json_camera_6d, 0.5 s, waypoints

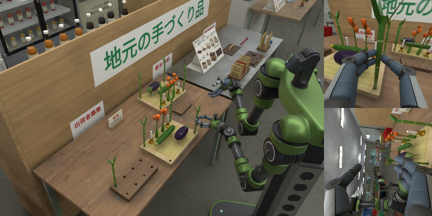R 330 -118 1825, -85 34 -40, -10 64 76, 75, tips 0 -47 145, 12 45 147, -12 45 147. L 232 75 1825, -93 -21 30, 37 -58 73, 8, tips 0 14 145, 12 -11 147, -12 -11 147. Base. Camera 1372, 3 -77 -64
{"right": {"position": [0.330, -0.118, 1.825], "rotation": [-0.516, -0.688, 0.510, -0.105, 0.642, 0.760], "gripper": 0.075, "thumb": [0.000, -0.047, 0.145], "index": [0.012, 0.045, 0.147], "middle": [-0.012, 0.045, 0.147]}, "left": {"position": [0.232, 0.075, 1.825], "rotation": [-0.025, -0.787, -0.617, 0.368, -0.581, 0.726], "gripper": 0.008, "thumb": [0.000, 0.014, 0.145], "index": [0.012, -0.011, 0.147], "middle": [-0.012, -0.011, 0.147]}, "base": [0.000, 0.000, 0.000]}

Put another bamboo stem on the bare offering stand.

{"right": {"position": [0.330, -0.118, 1.825], "rotation": [-0.516, -0.687, 0.511, -0.105, 0.643, 0.759], "gripper": 0.076, "thumb": [0.000, -0.047, 0.145], "index": [0.012, 0.046, 0.147], "middle": [-0.012, 0.046, 0.147]}, "left": {"position": [0.232, 0.076, 1.827], "rotation": [-0.027, -0.787, -0.617, 0.369, -0.581, 0.726], "gripper": 0.013, "thumb": [0.000, 0.017, 0.145], "index": [0.012, -0.015, 0.147], "middle": [-0.012, -0.014, 0.147]}, "base": [0.000, 0.000, 0.000]}
